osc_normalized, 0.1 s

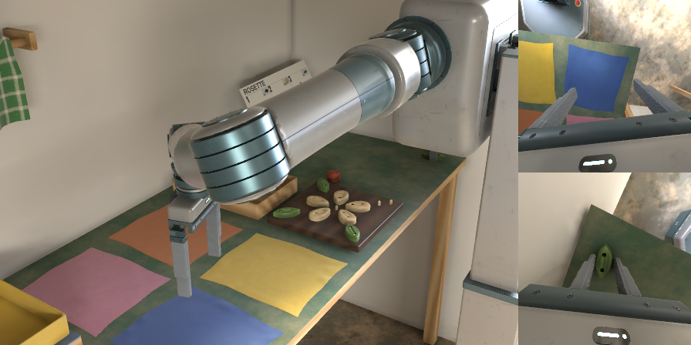R 305 -732 17, 3 -10 -99, -27 96 -11, 42. L 337 471 223, 0 0 -100, -27 96 0, 128. Base. Camera -330 1215 890, 52 -74 -43, -82 -57 -2

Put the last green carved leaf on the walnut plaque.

[-0.010, 0.024, -0.003, 0.032, 0.000, -0.001, 0.35, 0.000, 0.000, 0.000, 0.000, 0.000, 0.000, -1.00, 0.000, 0.000, 0.000]
